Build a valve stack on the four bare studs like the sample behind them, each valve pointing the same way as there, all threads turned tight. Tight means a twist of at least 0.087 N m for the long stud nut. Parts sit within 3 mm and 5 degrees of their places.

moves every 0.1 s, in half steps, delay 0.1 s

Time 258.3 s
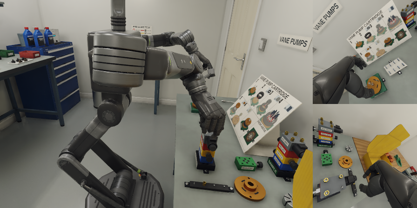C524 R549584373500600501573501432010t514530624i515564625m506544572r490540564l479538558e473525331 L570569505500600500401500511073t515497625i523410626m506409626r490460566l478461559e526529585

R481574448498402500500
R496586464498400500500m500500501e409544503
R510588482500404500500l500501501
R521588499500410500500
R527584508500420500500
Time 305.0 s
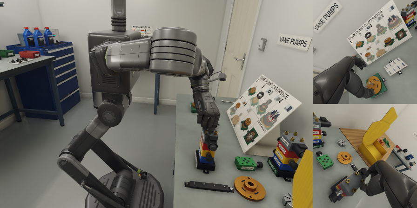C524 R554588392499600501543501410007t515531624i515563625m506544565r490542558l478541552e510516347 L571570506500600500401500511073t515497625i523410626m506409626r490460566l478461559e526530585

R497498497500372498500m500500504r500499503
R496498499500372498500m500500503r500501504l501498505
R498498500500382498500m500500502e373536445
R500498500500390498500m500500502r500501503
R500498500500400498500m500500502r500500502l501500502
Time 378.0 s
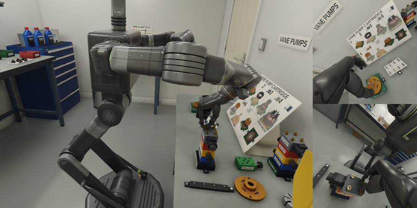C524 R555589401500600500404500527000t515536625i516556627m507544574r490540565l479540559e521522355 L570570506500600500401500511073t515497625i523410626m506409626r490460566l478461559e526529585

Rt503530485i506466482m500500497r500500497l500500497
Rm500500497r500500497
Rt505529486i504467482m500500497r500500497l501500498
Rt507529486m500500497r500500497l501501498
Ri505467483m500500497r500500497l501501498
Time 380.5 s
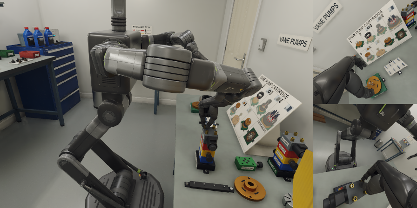C524 R555589402500600501441499581000t517536624i517554626m507545563r490543556l478542551e509523345 L570570506500600500401500511073t515497625i523410626m506409626r490460566l478461559e526529585

R497498495498524500500
R499498498500524500500
R497498497500524498500
R497498497500524498500e480492489
R497498495500524500500
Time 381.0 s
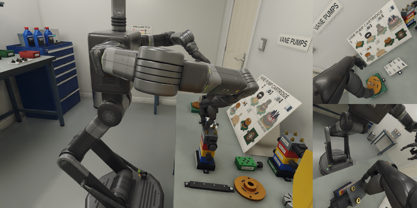C524 R555589402500600501458499591000t517536624i517554626m507545563r490543556l478542551e505523342 L570570506500600500401500511073t515497625i523410626m506409626r490460566l478461559e526529585

R497498497500524500500
R497498497498524500500
R497498497498524500500
R497498497500524500500
R497498495500524500500
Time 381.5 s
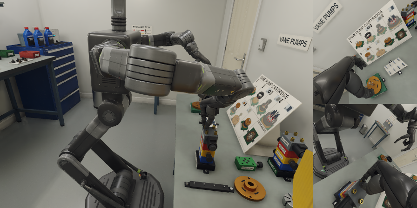C524 R555589402500600501477499597000t517536624i517554626m507545563r490543556l478542551e500523340 L571570506500600500401500511073t515497625i523410626m506409626r490460566l478461559e526529585

R497498497500524500500
R497498497498524500500
R497498497500524500500
R497498497500524500500
R497498497500524500500
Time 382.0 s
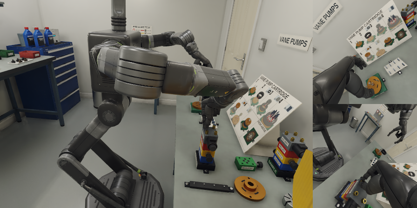C524 R555589402500600501494499600000t517536624i517554626m507545563r490543556l478542551e497523338 L570570506500600500401500511073t515497625i523410626m506409626r490460566l478461559e526529585

R495498497498524500500
R495498497498524500500
R495498497500524500500e479490493
R497498497500524500500
R495498497500524500500
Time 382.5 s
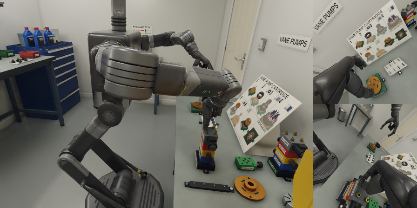C524 R555589402500600501516499599000t516536624i516554626m507545563r490543556l478542551e492522336 L571570506500600500401500511073t515497625i523410626m506409626r490460566l478461559e526529585

R495498497498524500500
R495498497498524500500
R495498497500524502500
R495498497500524500500
R495498497500524500500
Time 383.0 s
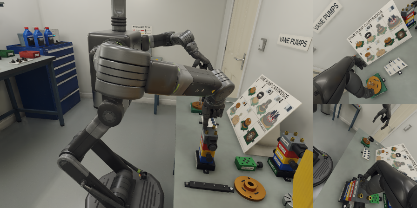C524 R555589402500600501536499593000t516536624i516554626m507545563r490543556l478542551e488522335 L571570506500600500401500511073t515497625i523410626m506409626r490460566l478461559e526529585

R495498497498522500500
R495498497500524502500
R494498499500524502500e485504494
R495498497500524500500
R494498499498524500500
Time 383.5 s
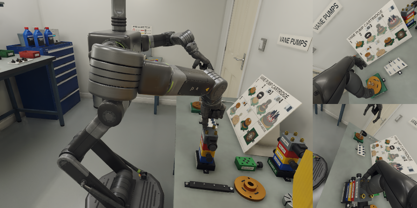C524 R555589402500600501553499585000t516536624i517554626m507545563r490543556l478542551e484523334 L571570506500600500401500511073t515497625i523410626m506409626r490460566l478461559e526529585

R495498497498524500500
R494498499498518500500
R494498499500510500500
hold
Rt507531485
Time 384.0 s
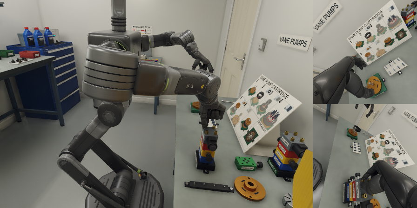C524 R555589401501600501563499578000t516536624i517554626m507545563r490543556l478542551e483523333 L571570506500600500401500511073t515497625i523410626m506409626r490460566l478461559e526529585

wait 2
R494498499498508501500
R496498499498516501500
R494498499500522502500
R494498499500524500500e489508495
R494498499500524500500e491516496
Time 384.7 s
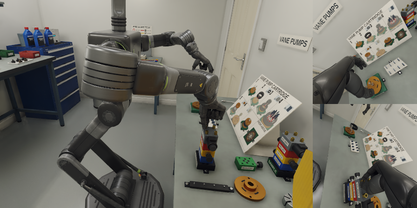C524 R555589401500600501571499571000t516536624i517555626m507545563r490543556l478542551e482523333 L571570506500600500401500511073t515497625i523410626m506409626r490460566l478461559e526529585

R496498499498524500500
R496498499498522501500
R496498499498522501500
Rt509530485
R496498499500508500500
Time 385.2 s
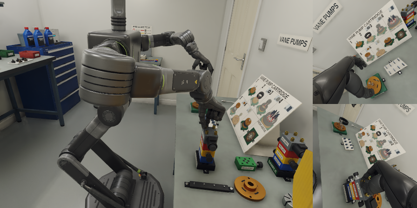C524 R555589401500600500582500557000t515536624i517554626m507545563r490543556l478542551e481525333 L570570506500600500401500511073t515497625i523410626m506409626r490460566l478461559e526529585

R495498497500502500500
hold
hold
hold
R496498499498506501500
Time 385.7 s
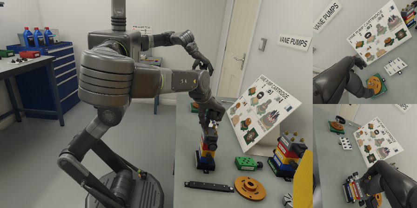C524 R555589401500600501583499555000t516537624i517555627m507545563r490543556l478542551e481525332 L571570506500600500401500511073t515497625i523410626m506409626r490460566l478461559e526529585

R496498499498512500500
R496498499500516500500
R496498499500516500500
R496498499500512502500
hold
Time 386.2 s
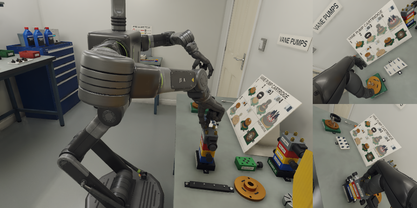C524 R555589401501600501588499547000t516536624i517555627m507545563r490543556l478542551e481525332 L570570505500600500401500511073t515497625i523410626m506409626r490460566l478461559e526529585

hold
hold
hold
R496498499498506500500
R496498499498512500500
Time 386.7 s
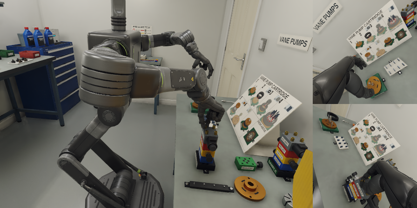C524 R555589401500600501589499546000t516536624i517555627m507545563r490543556l478542551e481525332 L570570505500600500401500511073t515497625i523410626m506409626r490460566l478461559e526529585

R496498499498516501500
R496498499500516502500
hold
R496498499500506500500t510530486
hold
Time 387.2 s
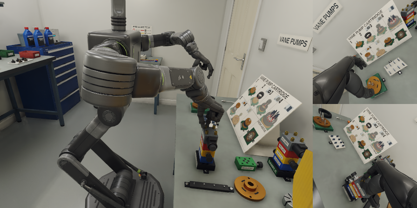C524 R555589401500600501593499537000t515536624i517555627m507545563r490543556l478542551e482525333 L570570506500600500401500511073t515497625i523410626m506409626r490460566l478461559e526529585

hold
hold
R494498499498508501500
R494498499498516501500
hold
